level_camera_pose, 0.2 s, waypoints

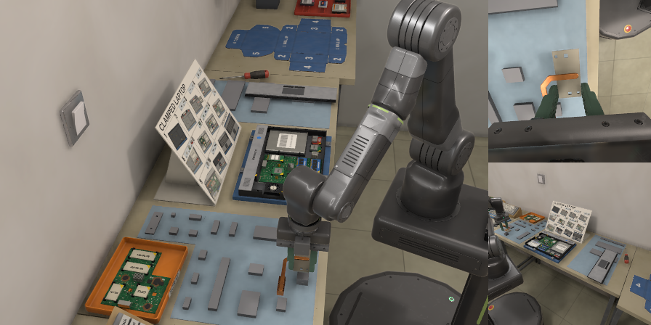R 109 880 777, 0 100 0, 98 0 -18, 35. Base. Camera 1744, -1 60 80, 100 2 0
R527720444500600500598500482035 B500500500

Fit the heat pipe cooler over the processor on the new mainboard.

R526716455500600500598500482025
